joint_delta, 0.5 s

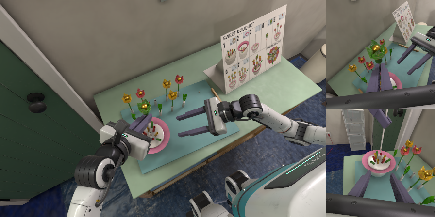R joints 24 9 -44 117 -144 70 -8, 424 125 136, 35 75 -56, 91 -42 0, 60. L joints 35 89 -33 123 -70 41 -26, 468 240 250, 52 -62 -59, -77 -64 0, 4. Torso joints 354. Camera 224 293 765, 43 -20 -88, -46 -89 -2

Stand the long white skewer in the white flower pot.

R501499500499501501500500 L465511471504505439457496
